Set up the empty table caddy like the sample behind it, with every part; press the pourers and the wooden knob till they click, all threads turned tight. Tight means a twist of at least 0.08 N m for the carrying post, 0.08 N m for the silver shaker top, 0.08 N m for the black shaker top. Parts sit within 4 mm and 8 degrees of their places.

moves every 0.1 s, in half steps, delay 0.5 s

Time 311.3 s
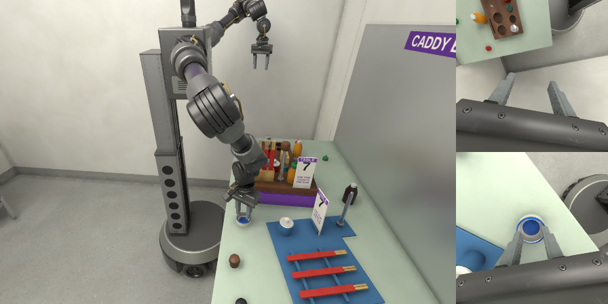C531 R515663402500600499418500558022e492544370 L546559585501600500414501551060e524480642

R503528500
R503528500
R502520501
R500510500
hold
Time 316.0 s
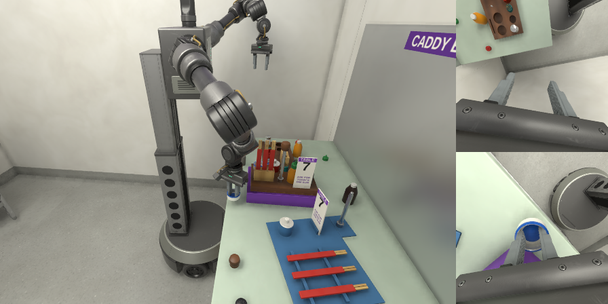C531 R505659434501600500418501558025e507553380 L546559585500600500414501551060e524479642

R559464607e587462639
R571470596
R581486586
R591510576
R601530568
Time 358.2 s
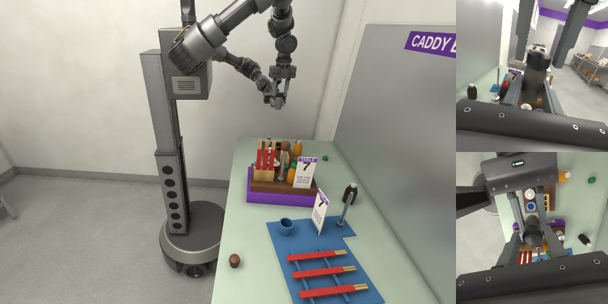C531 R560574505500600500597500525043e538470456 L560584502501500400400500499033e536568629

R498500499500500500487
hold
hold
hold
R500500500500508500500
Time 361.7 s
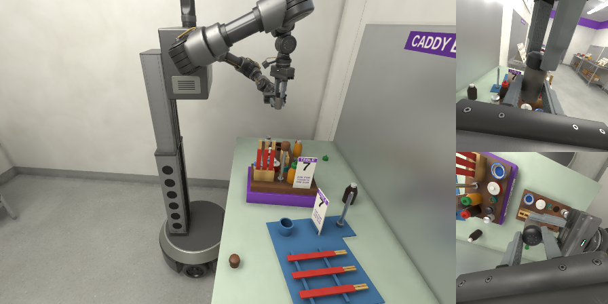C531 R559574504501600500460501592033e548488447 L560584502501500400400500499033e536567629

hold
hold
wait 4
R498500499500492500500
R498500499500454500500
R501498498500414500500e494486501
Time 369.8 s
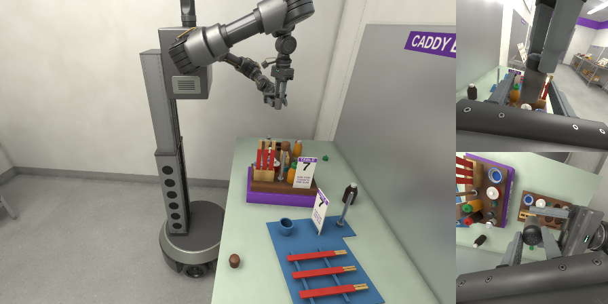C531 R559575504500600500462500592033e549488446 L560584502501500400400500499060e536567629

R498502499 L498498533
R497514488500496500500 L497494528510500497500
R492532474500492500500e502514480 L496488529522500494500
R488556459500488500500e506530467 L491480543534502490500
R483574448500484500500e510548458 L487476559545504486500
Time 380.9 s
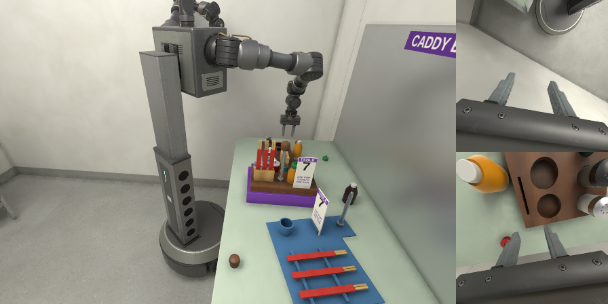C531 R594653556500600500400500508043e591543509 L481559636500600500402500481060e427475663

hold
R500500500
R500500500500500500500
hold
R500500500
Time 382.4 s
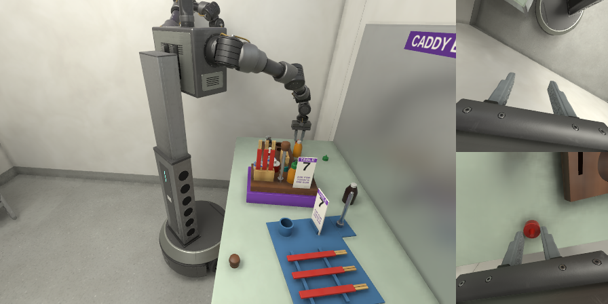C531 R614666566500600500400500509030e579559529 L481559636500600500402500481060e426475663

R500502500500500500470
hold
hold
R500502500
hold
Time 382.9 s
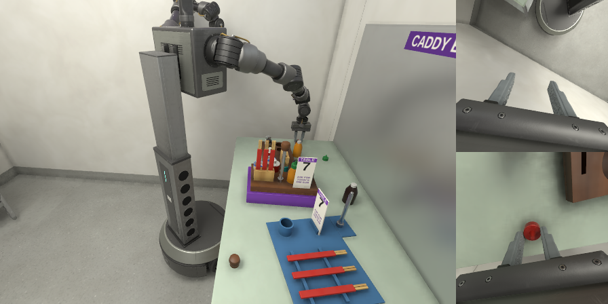C531 R614667566500600500400500509030e578560529 L481559636500600500402500481060e426475663

hold
R500498500
R501480498
R501458491
R503454468
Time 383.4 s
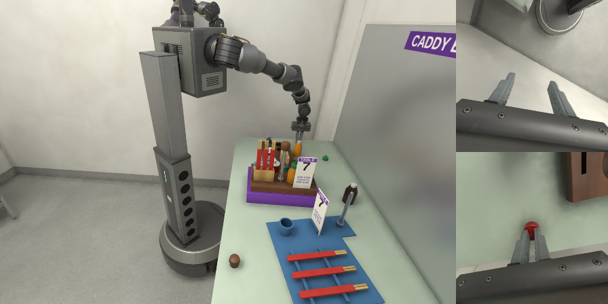C531 R614667566500600500400500509010e578560529 L481559636500600500402500481060e426475663

R508462441
R514472409
R518478387
R520482376
R519482371
R518482372
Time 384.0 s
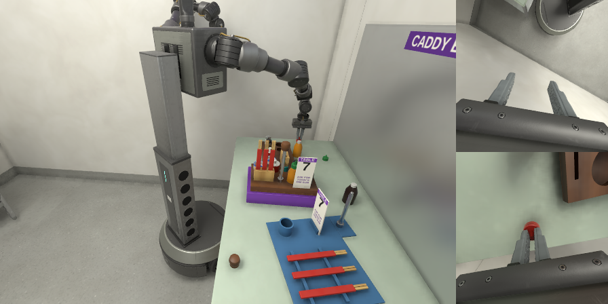C531 R614659561501600500400501509010e587551518 L481559637500600500402500481060e426475663

R517482374
R518482372
R519482371
R520482374
R519482371
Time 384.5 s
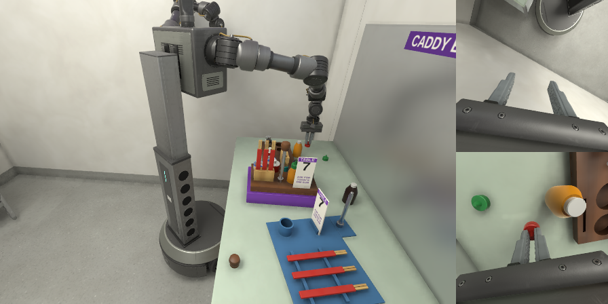C531 R619654529500600500400500509010e594543487 L481559636500600500402500481060e426475663

R518482372
R518482372
R520480374
R520478374
R519476375
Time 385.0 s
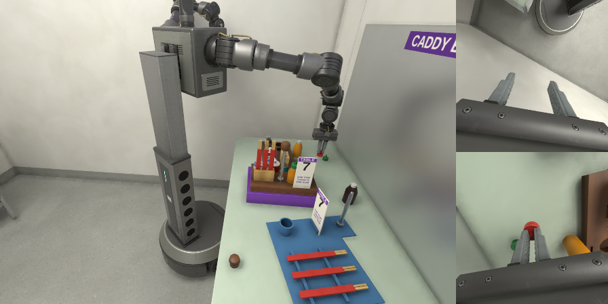C531 R624649494500600500400500509010e591538459 L481559636500600500402500481060e426475663

R519476375
R517480384
R515486395
R513494421
R509500450
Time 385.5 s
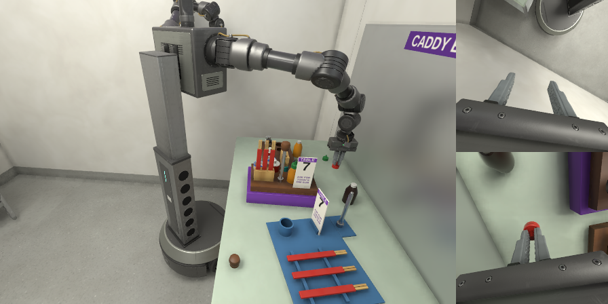C531 R630643459500600500400500509010e583534441 L481559636500600500402500481060e426475663

R504502478
hold
R500500500
hold
hold
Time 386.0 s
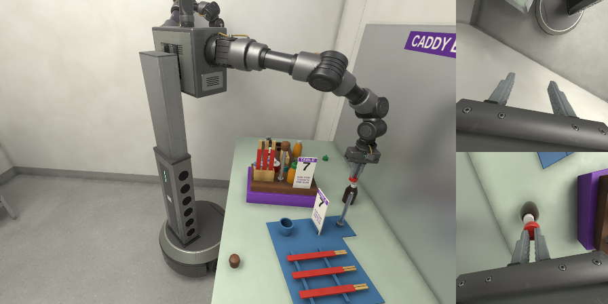C531 R633640432500600500400500509010e581535437 L481559636500600500402500481060e426475663

R498504503
R498508506
R498510506
R499510504
R499510502
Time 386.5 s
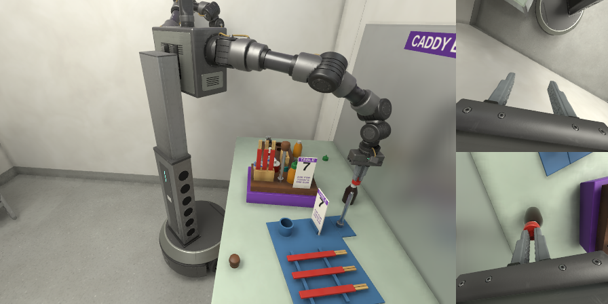C531 R634640431500600500400500509010e581536437 L481559636500600500402500481060e426475663

R500510500
R500510500
R500510500
hold
hold
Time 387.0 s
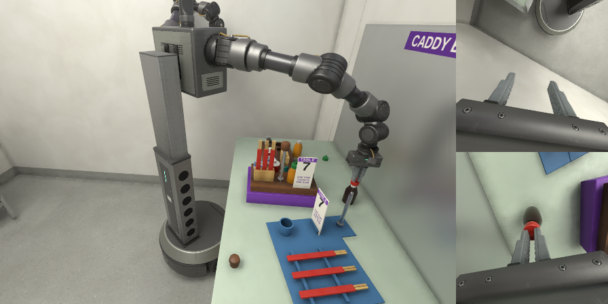C531 R634642432500600500400500509010e581537437 L481559636500600500402500481060e426475663

R500500500
hold
hold
hold
hold
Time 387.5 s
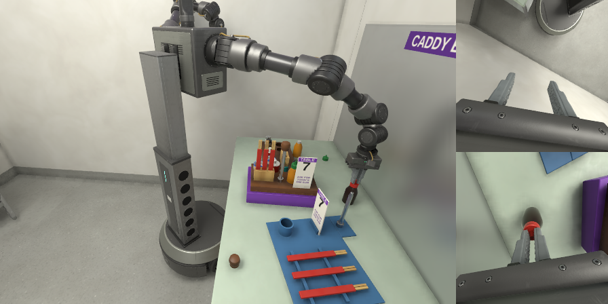C531 R633644432500600500400500509010e581538438 L481559636500600500402500481060e426475663

hold
R500502500
R500506500
R500512500
R500516500
R500520500
R500526500
R502528501
R502534501
R502538501
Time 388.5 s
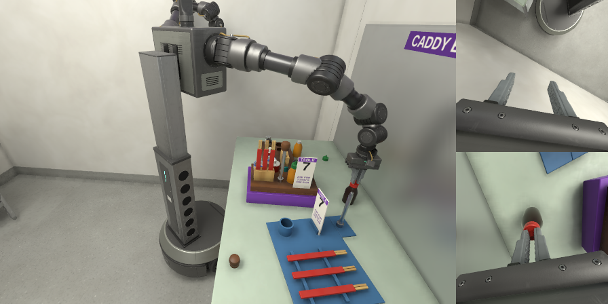C531 R633644432501600500400501509010e581538439 L480559636500600500402500481060e427475663

R507508497
hold
hold
R500508497
hold
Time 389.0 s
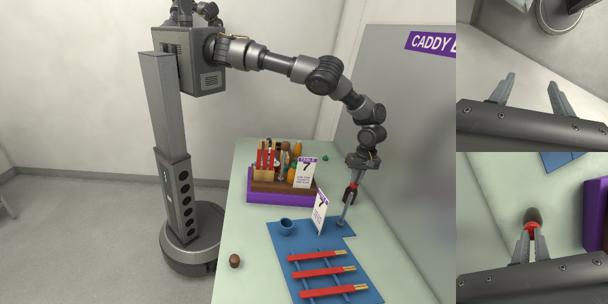C531 R633645432501600500400501509010e582540440 L479559637501600500402501481060e427475663

hold
R500490497
R500472500
R496454509
R487448525
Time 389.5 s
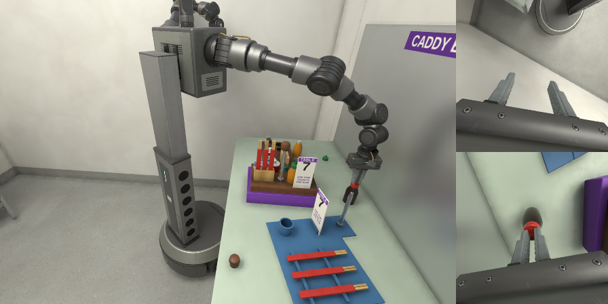C531 R634645432501600500400501509010e582539439 L480559637500600500402500481060e426475663

R473462554
R461482581
R456492599
R451492608
R451482612
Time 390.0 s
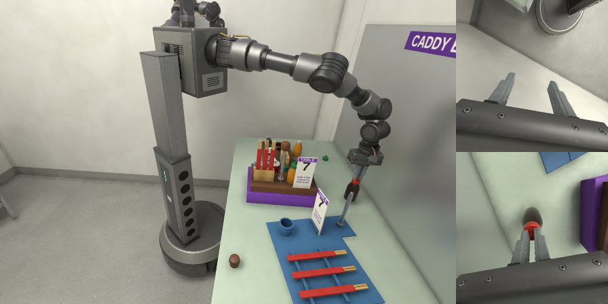C531 R633637433500600500400500509010e580534435 L481558636500600500402500481060e427475663

R449472611
R449466611
R448466613
R450468614
R452470611e531484552
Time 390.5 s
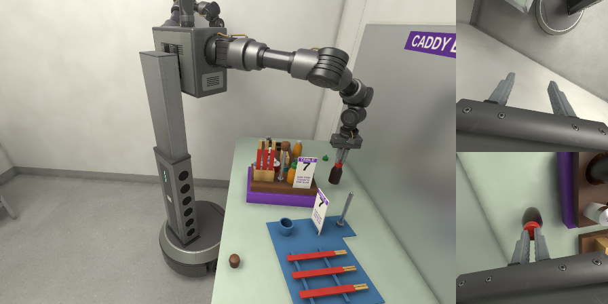C531 R623634457501600499400501509010e577531431 L481559636500600500402500481060e426475663

R449468611e533482563
R449466611e538486574
R449468611e533488583
R449470611e533488591
R449484611e529496600
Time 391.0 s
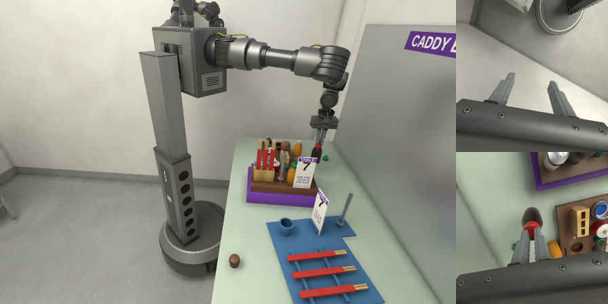C531 R609625487501600500400501509010e582530438 L481559636500600500402500481060e427475663

R450504610e525498609
R453534602e518512614
R458560593e509532607 L500500500
R461570581e502546590
R469566567e495546578
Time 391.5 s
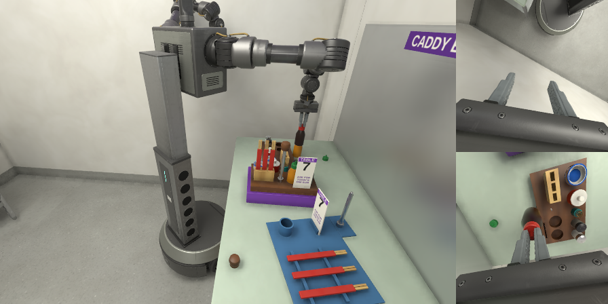C531 R596617518501600500400501509010e591526459 L481559636500600500402500481060e427475663

R479550546e493536557
R487534528e494524535
R493516513
hold
hold
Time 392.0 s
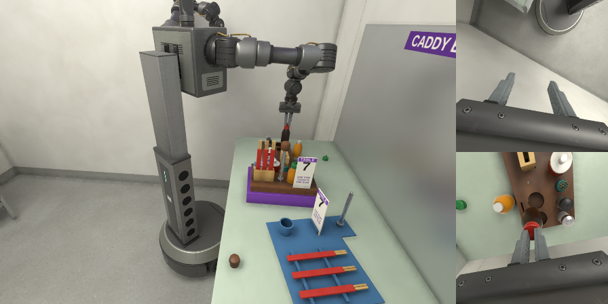C531 R583631545500600499400500509010e595534492 L481559636500600500402500481060e427475663

R501498498500498500500
hold
hold
R498498499
R496500499
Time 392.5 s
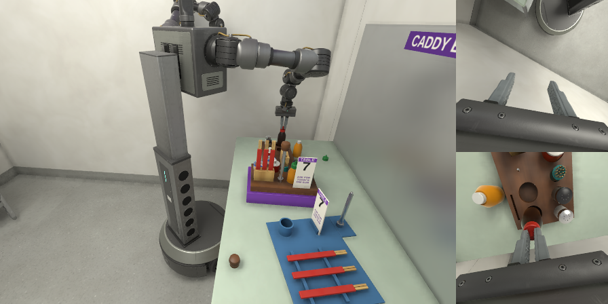C531 R582636549500600500400500509010e594537497 L481559636500600500402500481060e427475663

R492504501
R492506501
R496508499
R498510499
R500510500
R500510500
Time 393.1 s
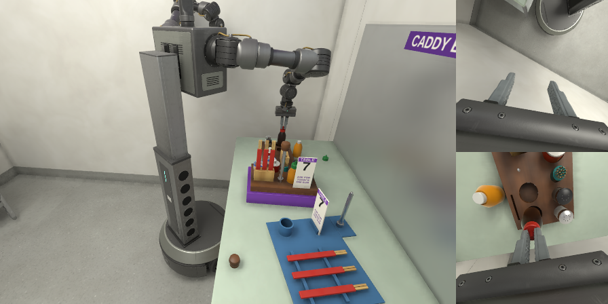C531 R581636549500600500400500508010e594538498 L481559636500600500402500481060e427475663

R500510500
R500510500
R500510500
R500510500
R500508500
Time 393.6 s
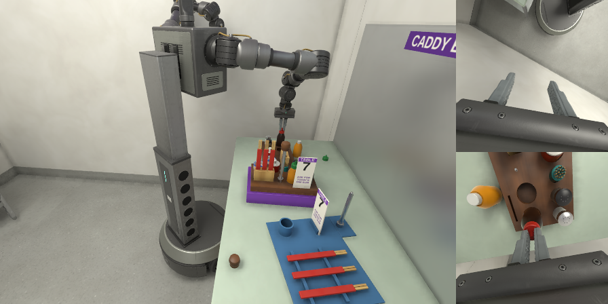C531 R580639549500600500400500508010e594540498 L481559636500600500402500481060e427475663

hold
R500498500
hold
hold
hold
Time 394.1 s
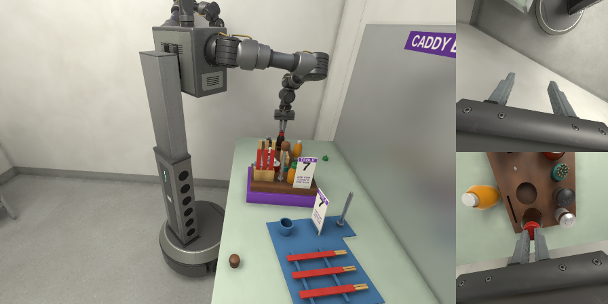C531 R580642549500600500400500508010e593541498 L481559636500600500402500481060e427475663

hold
hold
R498500499500500500520
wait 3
R500498500
R500488500
R500474500
R501460498
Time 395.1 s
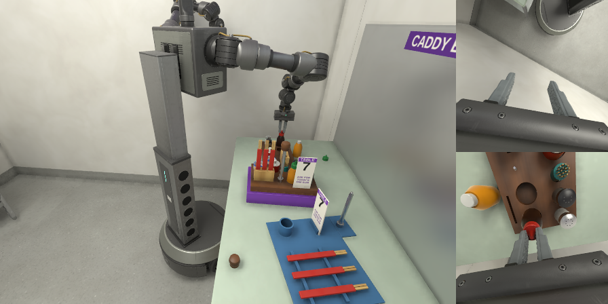C531 R580642549500600500400500508022e593542498 L481559636500600500402500481060e427475663

R505454496
R516468492
R531488485
R552508473
R569522463
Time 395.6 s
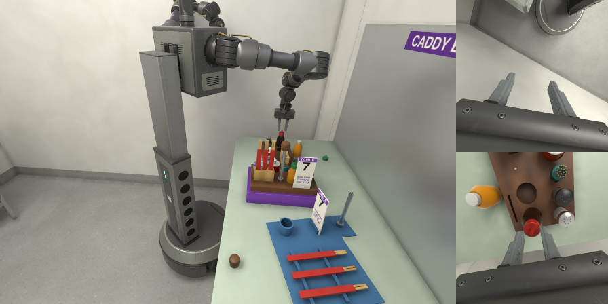C531 R581637549500600500400500508030e594539497 L481559636500600500402500481060e427475663

R580528457500502500500
R590528451e501502468
R591528450
R592528451
R588538453
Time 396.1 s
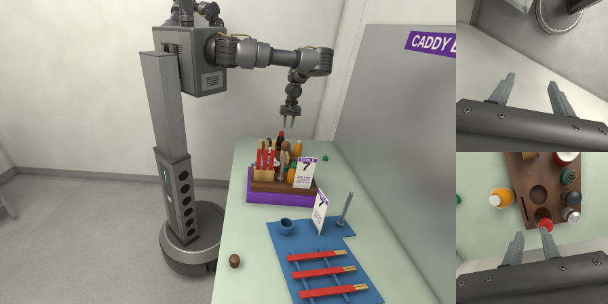C531 R591635543500600500400500508030e595537490 L481559636500600500402500481060e427475663

R584546455
R583552457
R583552457
R574550462
R562544469
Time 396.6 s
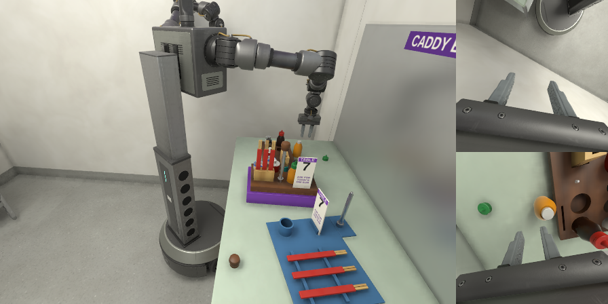C531 R614643531500600500400500509030e595538485 L481559636500600500402500481060e427475663

R545532476
R529522487
R515514493
hold
hold
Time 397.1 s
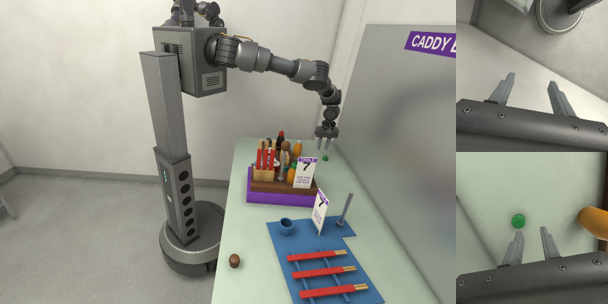C531 R637657519499600500400499509030e591552495 L481559636500600500402500481060e427475663

hold
R499514504500502500500
R500528507e482532529
R500532507e478538531
R500524503e477538525
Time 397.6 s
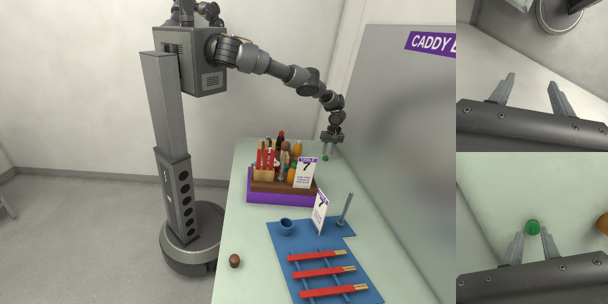C531 R641661517500600500400500509030e589558501 L481559636500600500402500481060e427475663

R499514502
hold
hold
hold
R500500500500500500470
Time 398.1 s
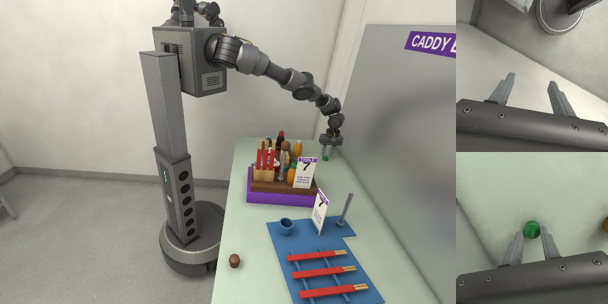C531 R641666518500600500400500510030e584566507 L481559636500600500402500481060e427475663

hold
hold
hold
hold
hold
